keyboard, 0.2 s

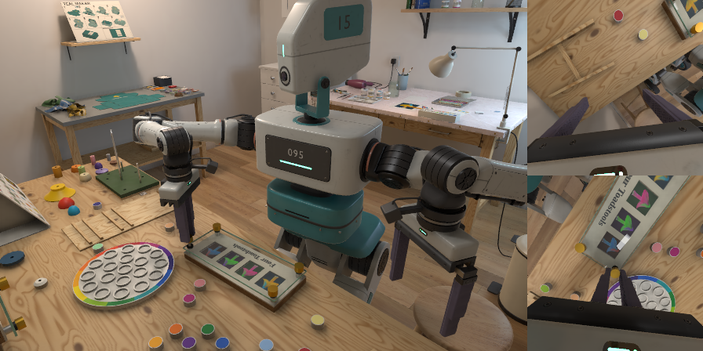R -214 541 794, 0 100 0, -24 0 -97, 21. L 270 492 500, 0 100 1, -31 -2 95, 128. Base. Camera 617, -1 43 90, 100 3 0

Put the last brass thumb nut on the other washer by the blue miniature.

R> f3 x9
